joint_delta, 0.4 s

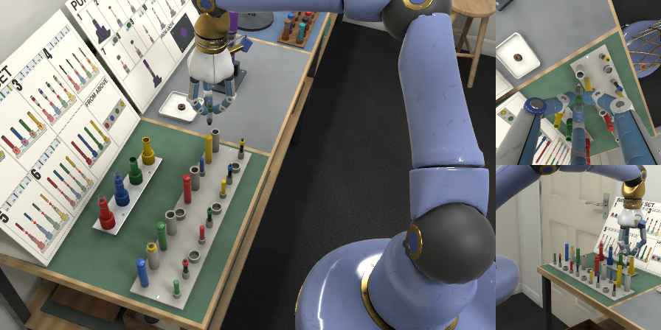R joints -110 -55 -111 85 -52 76 -117, 512 -263 148, 1 0 -100, -50 86 -1, 11, tips 0 -13 147, 12 7 146, -12 7 147. Torso joints 532. Base. Camera 257 420 801, 15 -64 -75, -95 -31 7

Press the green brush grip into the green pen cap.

R371498488419516543556489t500507497i492495496m509494495 B500500500
